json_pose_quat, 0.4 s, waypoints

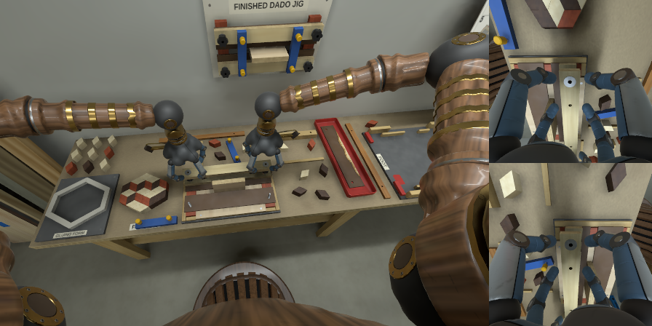R 560 -137 97, -1 0 -100, -71 71 1, 80, tips 0 -50 179, 49 0 179, 0 50 179, -50 0 179. L 560 149 98, 0 0 -100, 72 70 0, 80, tips 0 49 179, 50 0 178, 0 -50 179, -50 0 179. Base. Camera 108 -9 782, 55 -7 -83, -13 -99 0
{"right": {"position": [0.560, -0.137, 0.097], "rotation": [0.005, 0.382, -0.924, -0.002], "gripper": 0.080, "thumb": [0.000, -0.050, 0.179], "index": [0.049, 0.000, 0.179], "middle": [0.000, 0.050, 0.179], "ring": [-0.050, 0.000, 0.179]}, "left": {"position": [0.560, 0.149, 0.098], "rotation": [0.002, 0.388, 0.921, -0.002], "gripper": 0.080, "thumb": [0.000, 0.049, 0.179], "index": [0.050, 0.000, 0.178], "middle": [0.000, -0.050, 0.179], "ring": [-0.050, 0.000, 0.179]}, "base": [0.000, 0.000, 0.000]}

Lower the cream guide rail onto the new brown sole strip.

{"right": {"position": [0.559, -0.138, 0.070], "rotation": [0.006, 0.383, -0.924, -0.002], "index": [0.050, 0.000, 0.179], "middle": [0.000, 0.049, 0.179], "ring": [-0.049, 0.000, 0.179]}, "left": {"position": [0.560, 0.148, 0.071], "rotation": [0.002, 0.384, 0.923, -0.002], "index": [0.050, 0.000, 0.179], "ring": [-0.049, 0.000, 0.179]}}
